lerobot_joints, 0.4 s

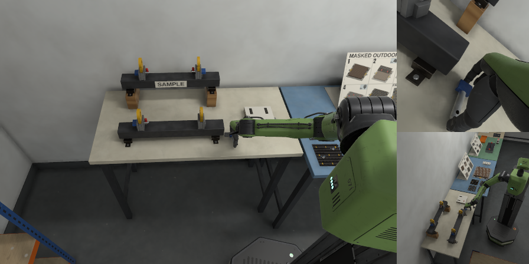R joints -14 38 93 -72 84, 356 -482 21, -1 0 -100, 31 -95 0, 48, tips 15 3 124, 15 88 125, 6 44 65, -10 41 58. Torso joints 818. Base. Camera 378 323 1006, 12 -63 -77, -98 -20 2
{"j1.pos": -13.6, "j2.pos": 38.0, "j3.pos": 93.3, "j4.pos": -72.1, "j5.pos": 83.7, "grip.pos": 50, "thumb_x.pos": 15.2, "thumb_y.pos": 3.3, "thumb_z.pos": 124.5, "index_x.pos": 15.2, "index_y.pos": 87.9, "index_z.pos": 125.5, "middle_x.pos": 6.5, "middle_y.pos": 43.9, "middle_z.pos": 64.5, "ring_x.pos": -10.0, "ring_y.pos": 41.3, "ring_z.pos": 57.5, "t1.pos": 817.6, "forward.pos": 0.0, "left.pos": 0.0, "turn_left.pos": 0.0}

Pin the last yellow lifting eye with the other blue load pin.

{"j1.pos": -13.3, "j2.pos": 37.4, "j3.pos": 92.3, "j4.pos": -71.3, "j5.pos": 83.4, "grip.pos": 34, "thumb_x.pos": 16.1, "thumb_y.pos": 17.1, "thumb_z.pos": 124.5, "index_x.pos": 16.0, "index_y.pos": 73.4, "index_z.pos": 125.4, "middle_x.pos": 6.5, "middle_y.pos": 44.8, "middle_z.pos": 63.6, "ring_x.pos": -10.0, "ring_y.pos": 42.1, "ring_z.pos": 56.0, "t1.pos": 863.4, "forward.pos": 0.0, "left.pos": 0.0, "turn_left.pos": 0.0}
